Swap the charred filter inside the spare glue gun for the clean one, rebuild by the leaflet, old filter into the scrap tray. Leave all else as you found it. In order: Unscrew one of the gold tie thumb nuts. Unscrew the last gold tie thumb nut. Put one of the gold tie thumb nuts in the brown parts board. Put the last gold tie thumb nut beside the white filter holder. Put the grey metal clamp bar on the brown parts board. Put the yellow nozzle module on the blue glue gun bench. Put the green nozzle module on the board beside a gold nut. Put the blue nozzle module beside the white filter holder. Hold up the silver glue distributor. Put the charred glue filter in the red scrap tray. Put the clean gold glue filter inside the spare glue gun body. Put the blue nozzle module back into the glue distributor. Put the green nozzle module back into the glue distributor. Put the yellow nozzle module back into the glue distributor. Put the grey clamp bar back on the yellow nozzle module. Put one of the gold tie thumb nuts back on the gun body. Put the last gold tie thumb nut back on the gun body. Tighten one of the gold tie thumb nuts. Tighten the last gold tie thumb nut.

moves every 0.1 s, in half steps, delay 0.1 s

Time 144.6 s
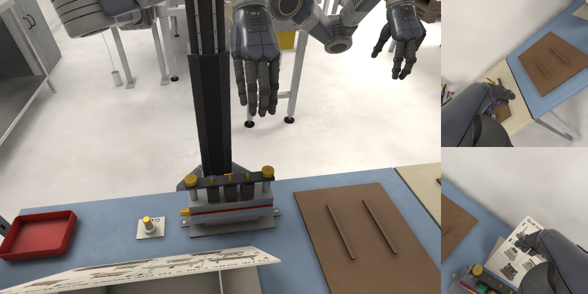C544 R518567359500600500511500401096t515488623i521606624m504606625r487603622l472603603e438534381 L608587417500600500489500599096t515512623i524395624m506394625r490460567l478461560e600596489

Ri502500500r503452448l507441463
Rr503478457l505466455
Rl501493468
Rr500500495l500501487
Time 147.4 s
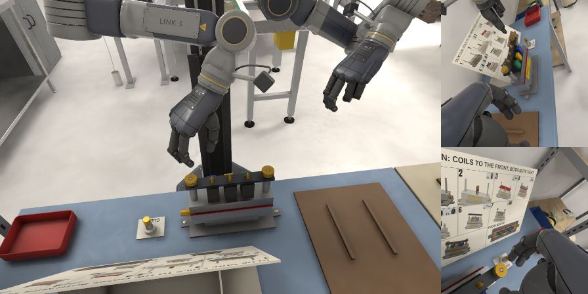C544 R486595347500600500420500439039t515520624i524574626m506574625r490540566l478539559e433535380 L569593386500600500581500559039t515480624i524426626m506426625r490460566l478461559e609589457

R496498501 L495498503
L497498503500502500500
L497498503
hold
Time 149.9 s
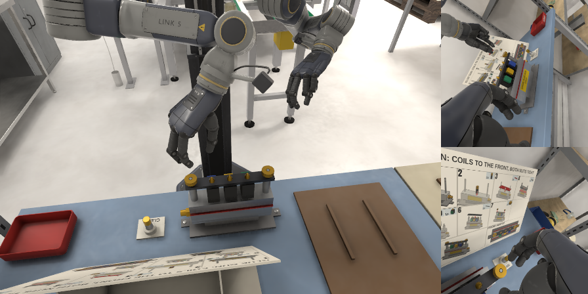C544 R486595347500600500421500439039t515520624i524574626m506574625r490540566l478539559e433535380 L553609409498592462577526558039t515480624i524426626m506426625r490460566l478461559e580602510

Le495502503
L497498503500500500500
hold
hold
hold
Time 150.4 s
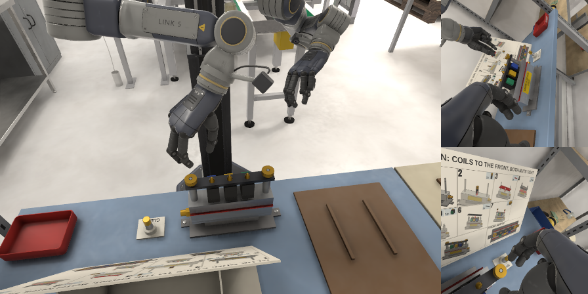C544 R486595347500600500421500439039t515520624i524574626m506574625r490540566l478539559e433535381 L552609410499592460577527558039t515480624i524426626m506426625r490460566l478461559e578602511

hold
L499500502
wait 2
R492504500498506499500 L497496487494496507500
R485512496498514499500e502502499 L496492468488490513500
R479518494500520500500e504494501 L494492453485484519500
R477520494500522500500e506492502 L493490442483480522500
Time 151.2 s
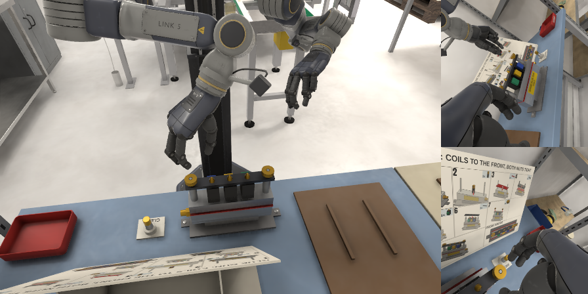C544 R485597346500600500418500443039t515520624i524574626m506574625r490540566l478539559e432536380 L552608406496590456573533560039t515480624i524426626m506426625r490460566l478461559e576605510

R479516494500518500500e502498501 L492488438482480522500
R486510496500512500500 L492488438480480521500
R492504500500506500500 L492488440479480523500
L492488440479480523500
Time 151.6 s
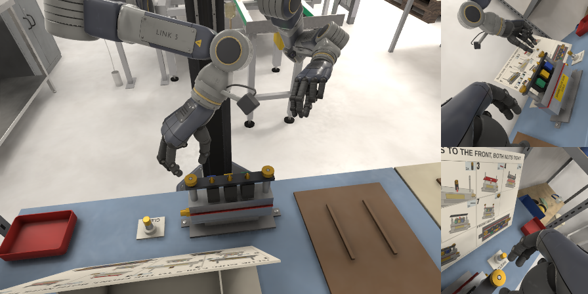C544 R481600344500600500411500455039t515520624i524574626m506574625r490540566l478539559e433535381 L551606391488581443557552564039t515480624i524426626m506426625r490460566l478461559e570614503

L492490438479480523500
L492490438481480524500
L492490440481480524500
L489490443479478523500
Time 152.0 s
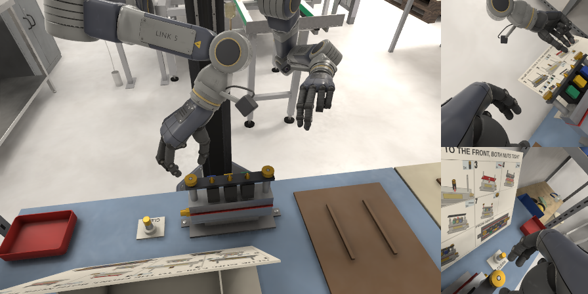C544 R481601344500600500410500456039t515520624i524574626m506574625r490540566l478539559e433535381 L549603377484569430536570562039t515480624i524426626m506426625r490460566l478461559e562622495

L485490450479478523500
L482490460482484520500
L484492469492502506500e488516461
L488492476500518492500
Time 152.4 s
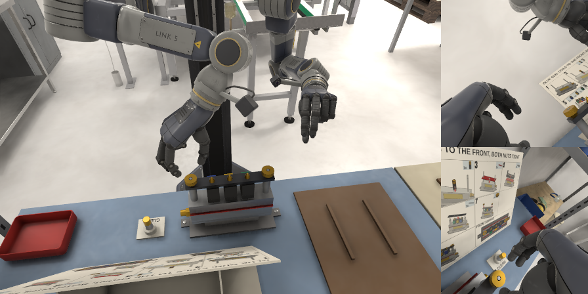C544 R480601344500600500410500456039t515520624i524574626m506574625r490540566l478539559e433535381 L546601364484556418514583554039t515480624i524426626m506426625r490460566l478461559e556625490

L490494483504524486500
L491496489504522486500
L489496493506520487500
L487496494506522485500e374500364
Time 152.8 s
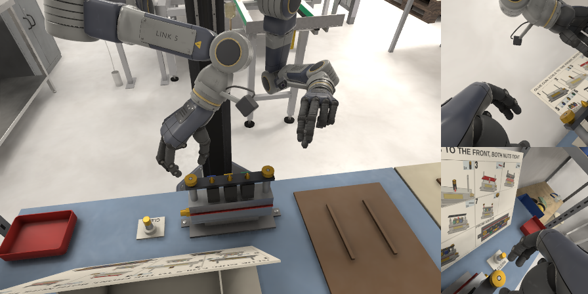C544 R481601344500600500410500456039t515520624i524574626m506574625r490540566l478539559e433535381 L544600360477558422528581552039t515480624i524426626m506426625r490460566l478461559e546630475

L486496492506526485500e403482361
L488492491507528483500e448470372
L488492491509530482500
L488494492510532480500
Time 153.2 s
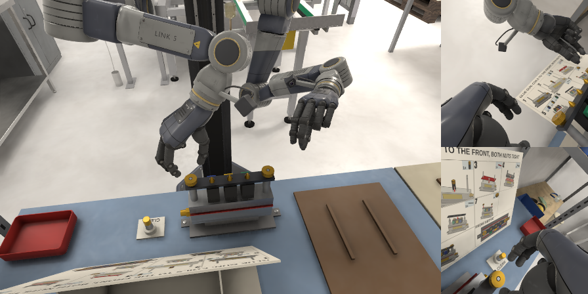C544 R480601344500600500410500456039t515520624i524574626m506574625r490540566l478539559e433535381 L541599357470565430546574548039t515480624i524426626m506426625r490460566l478461559e526628447

L486494492509532482500
L484492491507532481500
L483492493507530481500e529476446
L483492493507530481500e542482460
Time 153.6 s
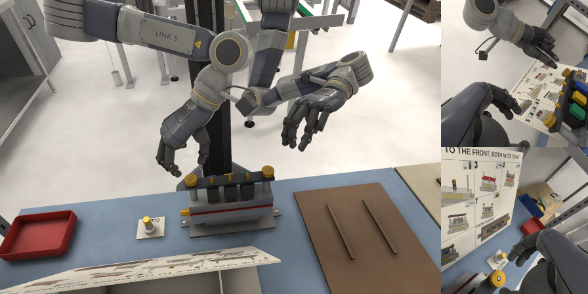C544 R480601344500600500410500456039t515520624i524574626m506574625r490540566l478539559e433535381 L538598355465574442567563539039t515480624i524426626m506426625r490460566l478461559e527621429

L485494494507530481500e547484463
L483494493507530481500e547482465
L481494493509530484500e546480467
L481494493509530484500e546476469
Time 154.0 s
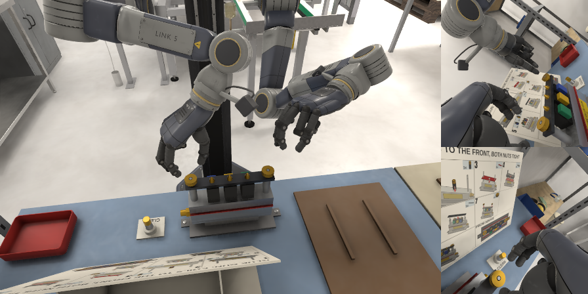C544 R480601344500600500410500456039t515520624i524574626m506574625r490540566l478539559e433535381 L534598354464582455583550525039t515480624i524426626m506426625r490460566l478461559e537617421

L483494493507530481500e544474468
L481492493505530483500e547472471
L481494493507530483500e555470474
L481494493507530481500e559464475
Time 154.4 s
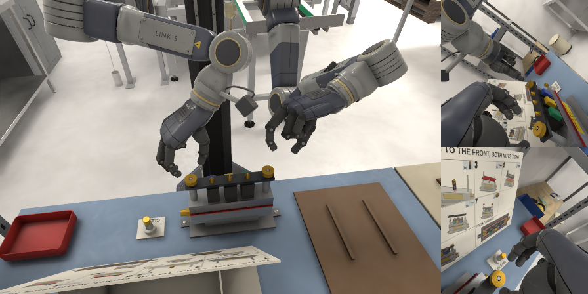C544 R480601344500600500410500456039t515520624i524574626m506574625r490540566l478539559e433535381 L531597352467589469593537506039t515480624i524426626m506426625r490460566l478461559e547612414

L481494493507530481500e555460474
L483494495507530483500e551454473
L486496496507530483500e547450473
L488498497507530483500e543444472
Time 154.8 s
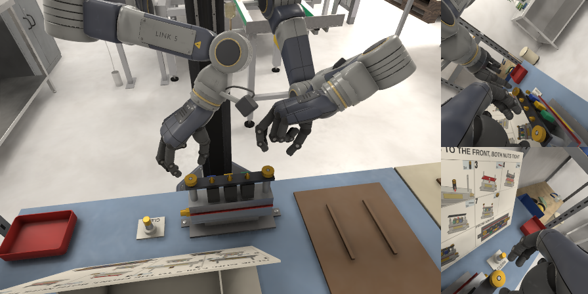C544 R481601344500600500410500456039t515520624i524574626m506574625r490540566l478539559e433535381 L527596351474595481596523486039t515480624i524426626m506426625r490460566l478461559e559603408

L488498497507530483500e537440473
L486502496507530481500e526436472
L485508496507530481500e516434471
L485512496507530483500e507436473
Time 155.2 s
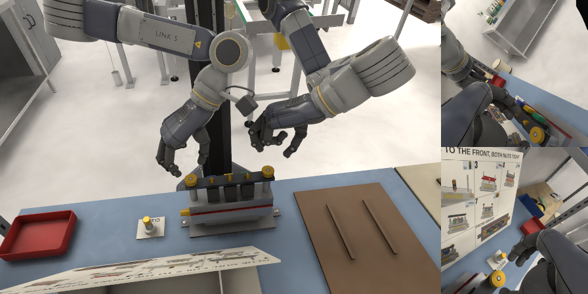C544 R481601344500600500410500456039t515520624i524574626m506574625r490540566l478539559e433535381 L525596350485599492593511464039t515480624i524426626m506426625r490460566l478461559e567590403

L488514499507530483500e502436476
L494514500506524485500e499446481
L496510501503518488500e494458484
L497506503502510494500e496474491
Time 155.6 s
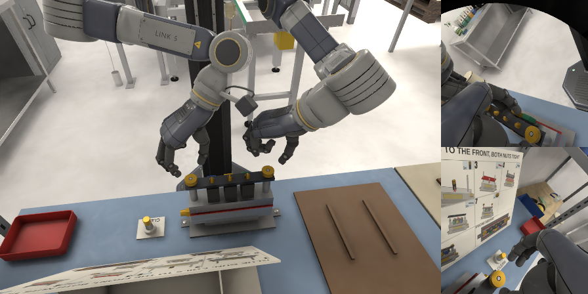C544 R480601344500600500410500456039t515520624i524574626m506574625r490540566l478539559e433535381 L523600349497600499584502445039t515480624i524426626m506426625r490460566l478461559e569577397

L499500504501504498500
hold
R499500502
hold
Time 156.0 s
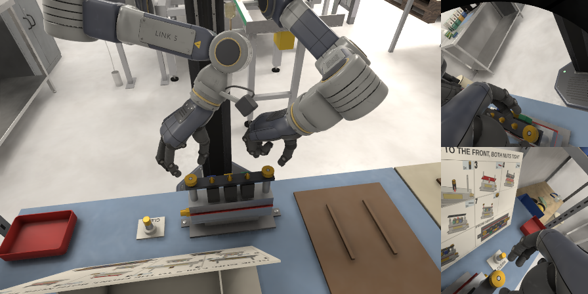C544 R480601344500600500410500456039t515520624i524574626m506574625r490540566l478539559e433535381 L523601349500600500581500441039t515480624i524426626m506426625r490460566l478461559e568574397

hold
hold
R501498504
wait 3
R498516499 L500516500e503500503
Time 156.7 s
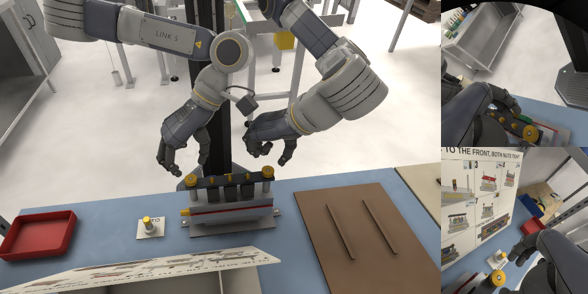C544 R481601345500600500410500456039t515520624i524574626m506574625r490540566l478539559e433535380 L523601349500600500581500441039t515480624i524426626m506426625r490460566l478461559e568574397

R496532499 L501534498500498500500e506502502
R498536499 L501538498e503506503
R499534502t500504500i500495500m500496500 L499534502t500496500i500505500m500504500
R499526502t500505500i500494500m500495500 L499526504t500495500m500505500
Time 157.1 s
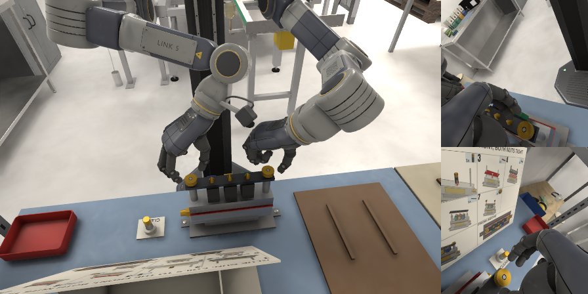C544 R480606344500600500410500456039t515520624i524574626m506574625r490540566l478539559e433538380 L523606348500600500581500442039t515480624i524426626m506426625r490460566l478461559e570575397

R499518502t500505500i500494500m500495500 L499518504t500495500i500506500m500505500
R499510502t500504500i500494500m500495500 L499510504t500496500i500506500m500505500
R499506504t500504500i500494500m500495500 L499506502t500496500i500506500m500505500
Rt500504500i500494500m500495500 Lt500496500i500506500m500505500
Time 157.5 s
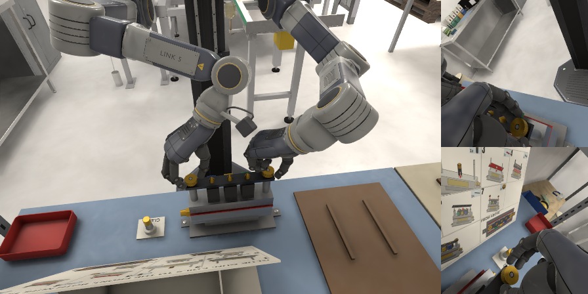C544 R481611344500600500410500456028t515525624i524567626m506568625r490540566l478539559e434541379 L523611348500600500581500442028t515475624i524433626m506432625r490460566l478461559e570577398

Rt500505500i500499500m500495500 Lt500495500i500501500m500505500
Rt500502500m500499500 Lt500495500m501500500
Rt500509498i499493498m500496498r500500499 Lt500491498i499506498m500504498
Rt501516495i498489497m500493497r500500497l501501497 Lt501483494i498511496m500508496r500500497l501500497
Rt501517494i498488496m500491496 Lt501483494i498512496m499510496
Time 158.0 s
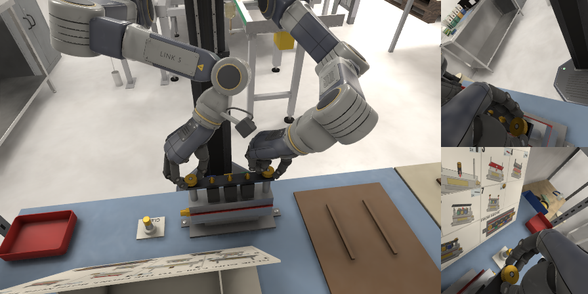C544 R480611344500600500410500456021t516528625i524564626m506565626r490540566l478539559e433541379 L523611348500600500581500442021t515471625i524435626m506435626r490460566l478461559e570577398

R499498502500476500500t501518494i498488496m500490496r500500497 L499498504498476499500t501483494i498513496m499511496r500500497
R499498502500432500500r500500497l501500498e454476510 L499498504498432499500t501481494r500500497l501499497
R499498502501404498500i498489497m500491497r500500497l500500498 L499498504500402500500t502479493i498513497m500511496
R499498502501396498500t502519494i498489497r500500497l500500498e413474524 L499498502500394500500t502476491i498514496m500512495r500500497e555554563
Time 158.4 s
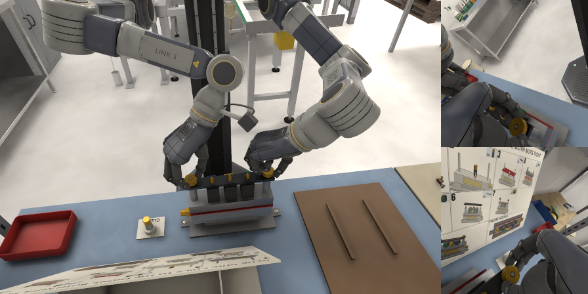C544 R480611344500600500424500435019t515529624i524562625m506564625r490540562l479540556e429538380 L523612348500600500593500463019t515471624i524437625m506436625r490460562l479461556e575582402

R499498502498394499500t502521493i497487496m500490496r500500497l500500498 L499498502500392500500t503475491m500513495r500500497l500500498
R499500502498392499500t503524491i497486495m500489495l500501498e401492537 L499498502500392500500l500500498
R499498502501398498500t503525491m500488495r500501498l500501498 L499498502499398502500t504475491r500499497l500500498
R499498502501410498500l500501498e428506536 L499498502499408502500
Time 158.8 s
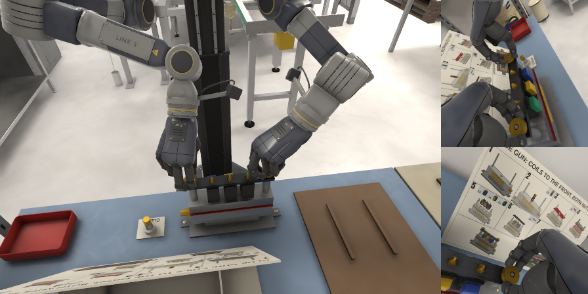C544 R480611344500600500494500400018t515529624i524562626m506563625r491540559l479540553e409534386 L523611349501600500591499542018t514470624i525438626m506436625r490460559l479460553e585593415

R499500504500416500500r499501498 L501498502500416500500
R499500504500424500500 L501498502500424500500r499499499l500499499
R499500502501432498500 L501498502500432500500
R499498502501436498500t502524491r500502499l500501499 L501498502501434498500
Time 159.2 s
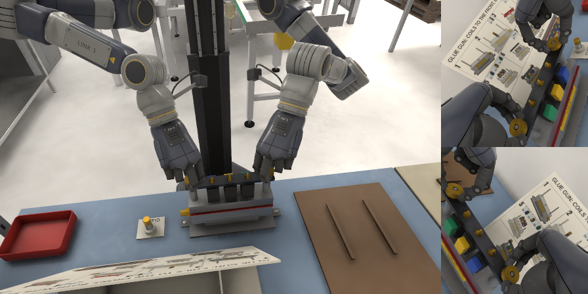C544 R480611344500600500556500417018t516530624i524563626m506563625r490541557l478541551e395537393 L523611349500600500546500589018t514471624i525439625m507436625r490459557l479460552e585598419

R501498502500434500500e479578501 L501498502501434498500t505475491r500498499l500499499e476494473
R501498502500430500500t501521493i498487496m499490496e489614493 L501498502500432500500
R501498502500428500500t500517495i498489497m500492497e509622488 L501498502500428500500
R502498501500418500500e539612480 L501498502500418500500
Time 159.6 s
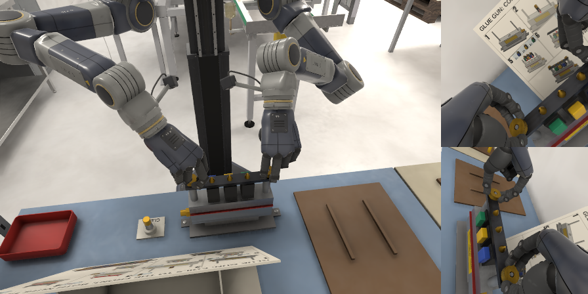C544 R480611344500600500589500455018t516529624i524562626m506563625r490543556l478542551e390554394 L523611349500600500497500600018t515471624i525438626m507436625r490457556l478458551e579598415

R499500502499404502500t500519494m500492497 L501498502500406500500
R499500502500408500500t501522493i498487496m500491496 L498498501502410501500e459438439
R501500502500424500500t501524492i497486495m500489496 L497498503502424499500e502374432
R501498502498434501500t501525491m500489495 L501500504501436498500e508352442
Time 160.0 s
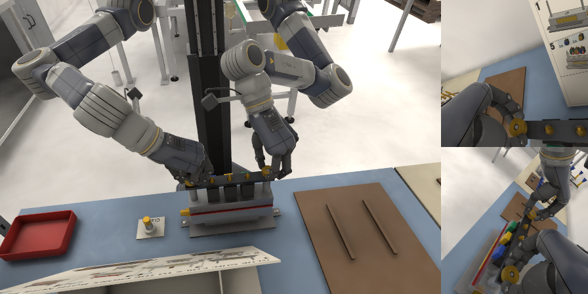C544 R480611344501600501598499519018t516529624i524562626m506563625r490543556l478542550e400569388 L523611348499600500436500577018t515471624i525438626m506436625r490457556l478458550e569592404

R499498502498438501500t501518495i498490497m500492497 L501500504500438500500t503482494i497509497m499509496e487370457
R499500502499438502500t500505499i500497499m500498499 L501498502501436502500t501495499i499503499m500503499e469396469
R499498502499452502500t500499500i501501500m500501500 L501498502501452502500t499501500i500499500m500499500e470412479
R499500502499516502500t500498500i500502500m500502500 L501496502500516500500t499502500i501498500m500498500e512406501
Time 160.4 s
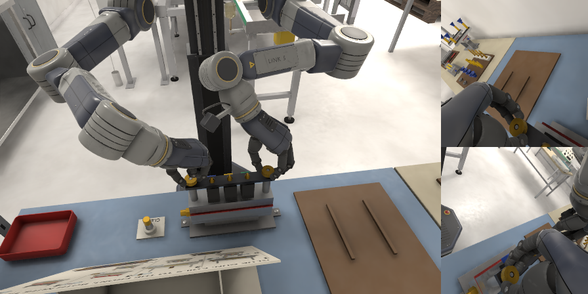C544 R480611344501600501577499563019t516529624i525562626m506563625r490543556l478542550e413567382 L523611348500600500407500538019t516471624i524438626m506436625r490457556l478458550e567564394

R499500502499578502500t500497500i500503500m500503500 L501498502500578500500t500503500i500497500m500496500e554424523
R499498504498604501500t500496500i499505500m500505500 L501500504502604501500t500503500i500495500m500495500
R501498504498606499500i499506499r500497503l500499501 L502500507502606501500t500503500i499494500r500501502l500501501
R504498501499600498500t499499500i499504500m500503500r500498506l501498505e431498541 L501496502499600502500t500501500i499496500m500498500r500502506l501502505
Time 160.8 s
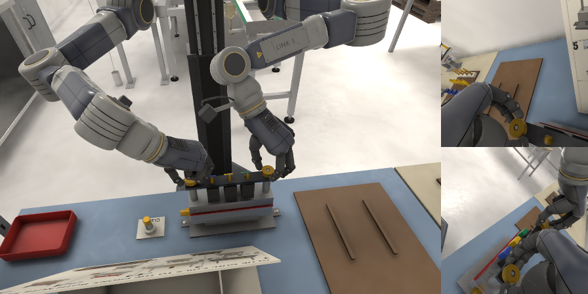C544 R480611344499600500596501528026t516525624i525566626m506567625r490543556l478542550e403568387 L523612349500600501430500571027t515475624i525434626m506432625r490457556l478458550e576549398

R504500501501594498500i499501500m500501500r500499505l500498504 L502498501498594501500r500502505l500502504e578504557
R501498502500588500500r500500503l501499506 L502498501498588501500r500503505l501501506
R499496504498580499500r500500502e480474511 L499496502499582502500r500502503e553510548
R501498504499576498500r500500502l501500504 L499498504499580502500r500501503l501500504
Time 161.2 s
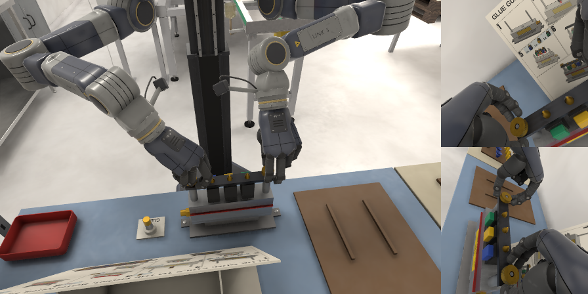C544 R480611344499600501590501457031t515524624i524570626m506570625r490541561l478540555e391564394 L523612349501600501493499600031t515476624i524430626m506430625r490460561l478461555e592549409

R501498502499574498500r500500502l500500502 L499496502498578501500l500500502
R501498502500574500500r500500502 L501496498498574501500r500500502e524524525
R501498502500574500500r500500502 L501496498498572501500r500499501l500500501
R500500500500572500500r500500502l500500501 L500498500498572501500r500499501
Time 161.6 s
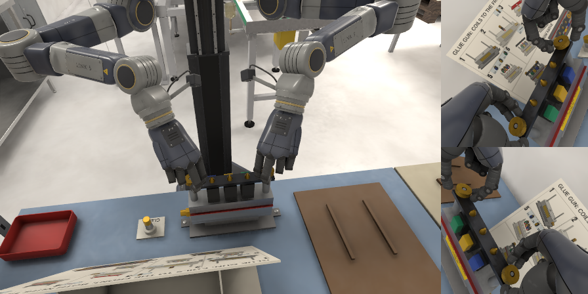C544 R480611344500600500553500415030t515524624i523570626m506570625r490540564l479539559e391559393 L523611349501600501550499587031t515476624i524430626m506430625r490461565l479461559e600552417

R500500500500574500500 L499500502499574502500r500499501
R499498502500576500500e564496462 L498498501499576502500e478574482
R499498502500586500500 L499498502500586500500e461570467
R499500502502598501500 L501500502500598500500
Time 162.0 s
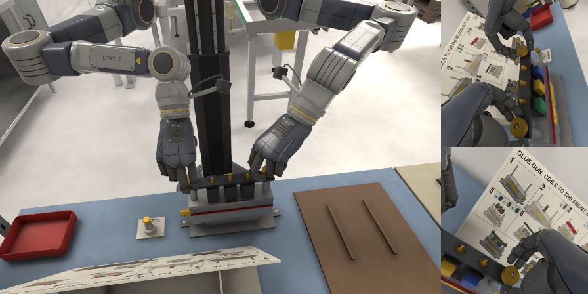C544 R480611344501600500500500400030t515524624i523570626m506570625r490540566l478539560e402558386 L523611349500600500588500547031t515476624i524430626m506430625r490460566l479461560e599564416

R499500502501604502500e603494464 L499498502500604500500
R499502504501604502500t500504500i500495500m500496500 L498500501498604499500t500496500i500505500m500504500
R499498504501590502500t500505500i500493500m500495500e587446484 L498498501498592499500t500495500i500506500m500505500e417478438
R498498506502572501500t500505500i500493500m500495500e571426492 L497498503501572498500t500495500i500506500m500505500
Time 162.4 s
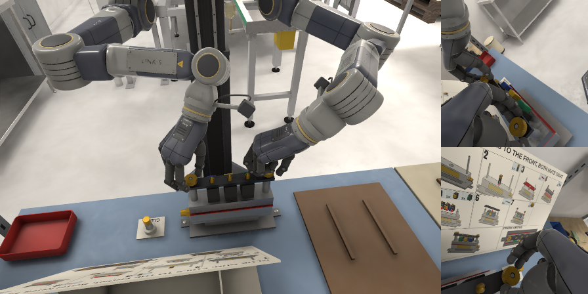C544 R480611343501600499431500428029t515525624i523569626m506569625r490540566l478539560e422558379 L523611348499600500596501473029t515475624i524431626m506431625r490460566l479461560e585569404

R499494504500544500500t500502500i500493500m500500499e540460498 L499496504501540498500t500495500i500506500m500505500
Rt501504499i500496499m500498499 L499498504499514498500t500500499i500501500m500505500
Rt502513496i499492497m500494498r500500498l501500498 Lt500496499i499504499m500502499
Rt503520494i498489496m500491497r500500497 Lt501486496i498508497m500506497r500500498l500500498
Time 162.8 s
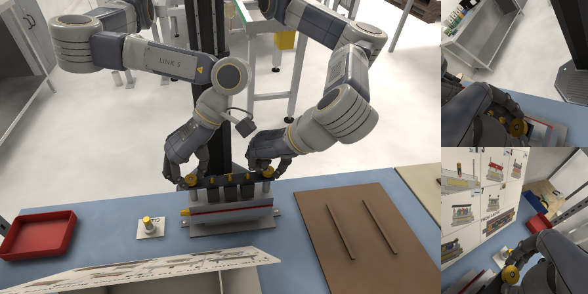C544 R480611344500600500410500456022t514527625i524563627m506566625r490540566l478539560e432548378 L523611349499600500581501442022t515473625i524436626m506436626r490460566l479461560e576565398

Rt502516496i498491497m500493498l501500497 L501498502t502476493i498512496m500509496r500500497
Rt503518495i498489497m499493498r500500497 Li498513496m499510496l501500497
Ri498489496m499493497r500500497l500500497 Lt502477493r500500497
Rt503518494 L503496503t503477492i498514495m499511495r500500497l501499498
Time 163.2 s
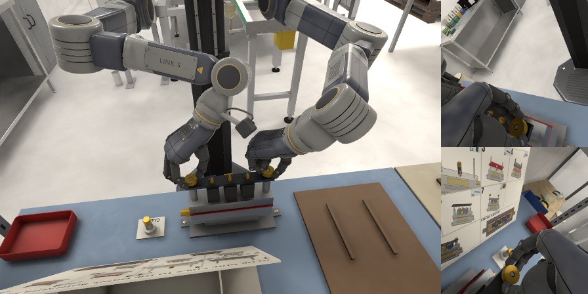C544 R480611344500600500410500456020t514529624i524563626m506564625r490540563l479539557e432548378 L523611348500600500581500442019t515471624i524437626m506437625r490460563l479461558e575565398

Rm500493497r500500497l500500498 Ll501500498
Rt503519494l500501498 Lt503476491i498515495r500500497l500500498
Rr500501497l500501498 Lt503475491m500512495l500500498
Lr500499497l500500498
R499496502498480499500l500501498e491476504 L501496504500480500500l500499498
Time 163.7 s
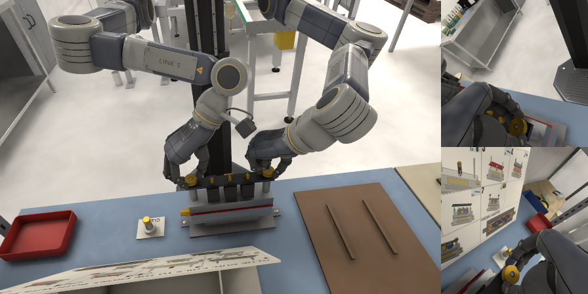C544 R480611344500600500410500456019t514529624i524563626m506563624r490540559l479540553e432548378 L523611348500600500581500442018t514470624i524436626m505437625r490460560l479460554e576565398

R499496502498438499500r499501499e459452512 L503498505500436500500
R499496502500406500500t503520493i498488496m500493497 L503496505500404500500r499499498l500499498
R499498502500394500500t503523493i498487496m500491497r500501499l500501499 L503496505500392500500e581514566
R499498502500396500500t503525491i497485495m500490496r500501499 L501498502500394500500t506476491m500513494r500499499l500499499
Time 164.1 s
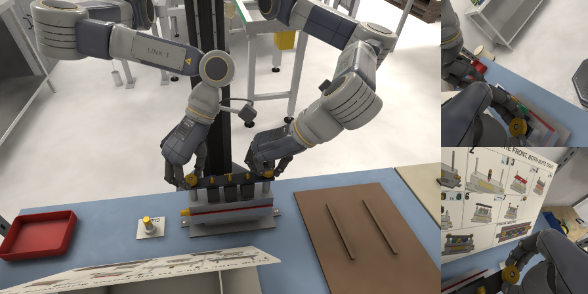C544 R480611344500600500436500423019t515529624i524563626m506563624r490542557l478541552e423542380 L523611349501600500598500479018t513470624i525437626m506436626r490459557l479459552e586569405

R499496502500402500500 L501496502498402501500e554490552
R501498502501408498500r500501499 L501496502498408501500t506476491r500498499
R501498502499416498500 L501496504499414502500e527458524
R501498502499422498500 L501496504500420500500e514460510
